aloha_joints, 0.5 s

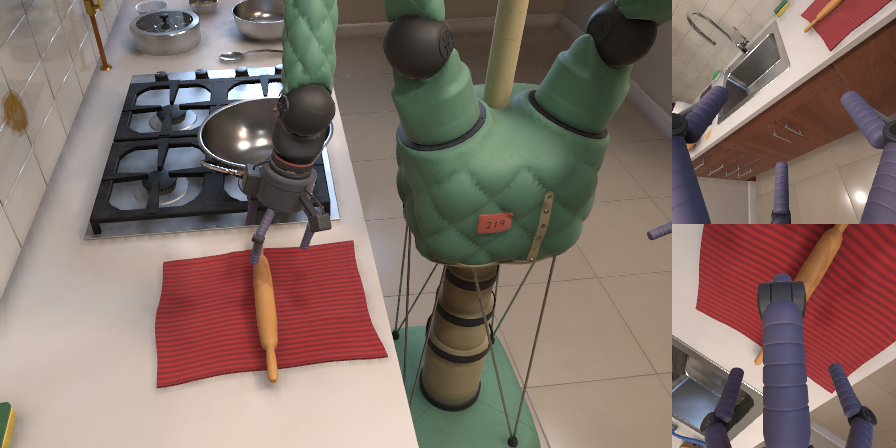R joints 40 -19 42 118 -68 27 136, 274 -462 1043, 6 -29 -96, -89 42 -18, 102. L joints 15 19 27 99 59 63 22, 485 66 1150, 7 -94 -33, -97 0 -23, 102. Torso joints 348. Camera 1020 -434 1704, -76 8 -64, 11 99 -1
[0.261, 0.337, 0.470, 1.735, 1.026, 1.103, 0.392, 1.00, 0.699, -0.329, 0.738, 2.052, -1.194, 0.468, 2.370, 1.00, 0.348]

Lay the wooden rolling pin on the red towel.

done
